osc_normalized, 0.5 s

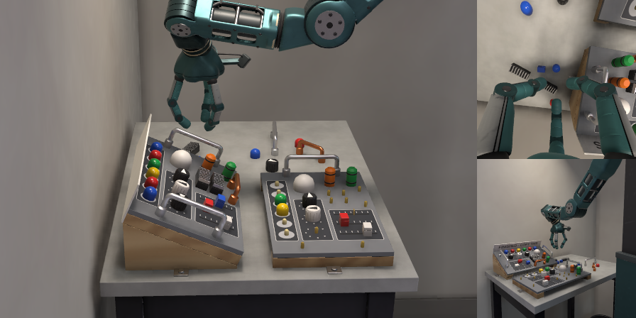R 553 94 977, 0 0 -100, -6 100 0, 37, tips 0 -27 152, 23 13 152, -24 14 152. Base. Camera -84 1463 1546, 34 -85 -40, -93 -38 1

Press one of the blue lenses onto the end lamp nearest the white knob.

[-0.002, -0.001, -0.316, 0.000, 0.000, 0.000, 0.50, 0.000, 0.000, 0.000, 0.000, 0.000, 0.000, 0.000, 0.000, 0.000, 0.000, 0.000, 0.000]
